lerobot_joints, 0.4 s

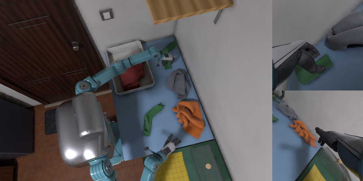R joints 31 59 -22 135 32 -62 40, 520 -242 903, 36 10 -93, 89 24 38, 0, tips 64 96 80, 23 81 105, 5 85 111. L joints 79 30 -42 43 52 -57 -3, 748 363 848, 5 0 -100, -100 8 -5, 45, tips 15 -17 124, 21 -77 125, 4 -77 125. Torso joints 210. Base. Camera 358 -256 2044, 5 37 -93, 95 -32 -7
{"right_j1.pos": 31.3, "right_j2.pos": 59.3, "right_j3.pos": -22.1, "right_j4.pos": 134.9, "right_j5.pos": 32.4, "right_j6.pos": -61.7, "right_j7.pos": 40.1, "right_grip.pos": 0, "right_thumb_x.pos": 64.1, "right_thumb_y.pos": 95.9, "right_thumb_z.pos": 80.1, "right_index_x.pos": 23.5, "right_index_y.pos": 80.7, "right_index_z.pos": 105.0, "right_middle_x.pos": 4.5, "right_middle_y.pos": 84.5, "right_middle_z.pos": 111.3, "left_j1.pos": 79.4, "left_j2.pos": 29.8, "left_j3.pos": -42.3, "left_j4.pos": 42.8, "left_j5.pos": 52.1, "left_j6.pos": -57.1, "left_j7.pos": -3.0, "left_grip.pos": 47, "left_thumb_x.pos": 15.3, "left_thumb_y.pos": -16.8, "left_thumb_z.pos": 124.2, "left_index_x.pos": 21.1, "left_index_y.pos": -76.6, "left_index_z.pos": 125.5, "left_middle_x.pos": 4.1, "left_middle_y.pos": -76.5, "left_middle_z.pos": 125.1, "t1.pos": 209.9, "forward.pos": 0.0, "left.pos": 0.0, "turn_left.pos": 0.0}

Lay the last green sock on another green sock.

{"right_j1.pos": 31.3, "right_j2.pos": 59.3, "right_j3.pos": -22.1, "right_j4.pos": 134.9, "right_j5.pos": 32.4, "right_j6.pos": -61.7, "right_j7.pos": 40.1, "right_grip.pos": 0, "right_thumb_x.pos": 64.1, "right_thumb_y.pos": 95.9, "right_thumb_z.pos": 80.1, "right_index_x.pos": 23.5, "right_index_y.pos": 80.6, "right_index_z.pos": 104.9, "right_middle_x.pos": 4.5, "right_middle_y.pos": 84.6, "right_middle_z.pos": 111.3, "left_j1.pos": 80.8, "left_j2.pos": 26.1, "left_j3.pos": -42.2, "left_j4.pos": 33.5, "left_j5.pos": 52.8, "left_j6.pos": -54.5, "left_j7.pos": -7.3, "left_grip.pos": 47, "left_thumb_x.pos": 15.2, "left_thumb_y.pos": -16.1, "left_thumb_z.pos": 124.3, "left_index_x.pos": 21.1, "left_index_y.pos": -76.5, "left_index_z.pos": 125.5, "left_middle_x.pos": 4.1, "left_middle_y.pos": -76.4, "left_middle_z.pos": 125.1, "t1.pos": 209.9, "forward.pos": -0.1, "left.pos": 0.0, "turn_left.pos": 0.0}
